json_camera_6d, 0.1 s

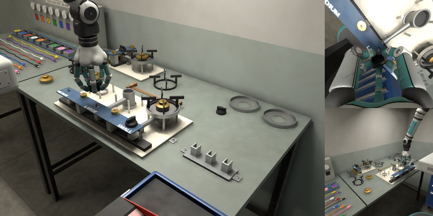R -236 -76 986, 0 86 51, 74 35 -58, 35, tips 0 -26 146, 24 -8 146, 15 21 146, -15 21 146, -24 -8 146. Base. Camera 589, 0 -86 -51
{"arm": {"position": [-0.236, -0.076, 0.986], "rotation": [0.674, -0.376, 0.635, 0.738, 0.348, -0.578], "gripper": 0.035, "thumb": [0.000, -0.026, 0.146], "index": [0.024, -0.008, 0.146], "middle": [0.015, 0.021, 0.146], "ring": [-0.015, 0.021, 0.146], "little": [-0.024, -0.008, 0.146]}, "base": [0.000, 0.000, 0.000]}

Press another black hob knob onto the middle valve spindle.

{"arm": {"position": [-0.235, -0.073, 0.988], "rotation": [0.674, -0.376, 0.635, 0.738, 0.348, -0.578], "gripper": 0.020, "thumb": [0.000, -0.022, 0.145], "index": [0.020, -0.006, 0.144], "middle": [0.012, 0.017, 0.144], "ring": [-0.011, 0.016, 0.144], "little": [-0.019, -0.006, 0.144]}, "base": [0.000, 0.000, 0.000]}
